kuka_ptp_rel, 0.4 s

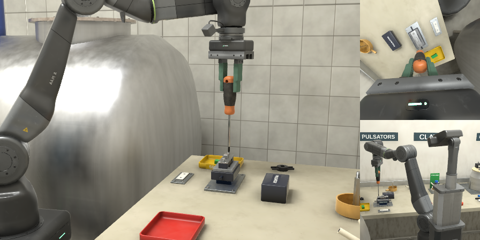R joints -28 35 48 0 97 -31, 590 212 253, 0 -1 -100, -86 51 0, 31. Torso joints 318. Camera 660 -903 367, -18 97 -18, 98 18 0

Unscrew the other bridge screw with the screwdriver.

PTP_REL {A1 0.30, A2 0.04, A3 -0.16, A4 0.58, A5 0.13, A6 48.81}
GRIP(14.9)
